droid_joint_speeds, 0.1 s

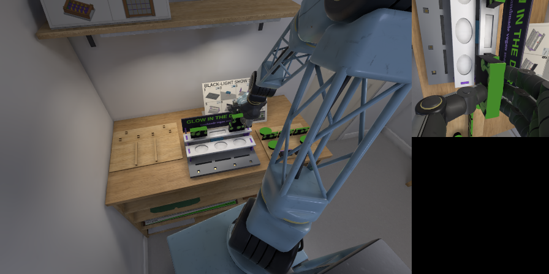R joints 54 13 26 133 0 16 -18, 540 -241 1140, 33 -7 -94, 92 -18 34, 19, tips 0 -1 166, 30 41 178, 0 41 178, -30 41 178. Torso joints 634. Base. Camera 11 174 1781, 59 -25 -77, -38 -92 0

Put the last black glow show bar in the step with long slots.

[-0.54, 0.02, -0.14, -0.04, -0.60, -0.07, 0.96, 0.97, 0.000, 0.000, 0.000, 0.000, 0.000, 0.000, 0.000, 0.000, 0.000, 0.000, 0.000, 0.000, 0.001, 0.000, 0.000, 0.00]
